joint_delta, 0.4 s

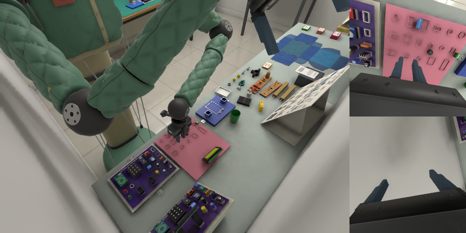R joints 67 -4 -49 93 -4 -116 -41, 863 150 1493, 78 -27 -57, -58 4 -81, 110. L joints 38 42 -78 112 46 -82 74, 553 129 859, 0 0 -100, -8 100 0, 24. Torso joints 945. Camera 982 -190 1649, -53 37 -76, 62 78 -6

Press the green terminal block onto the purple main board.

R500501501500500500500500 L474619504547511561458500
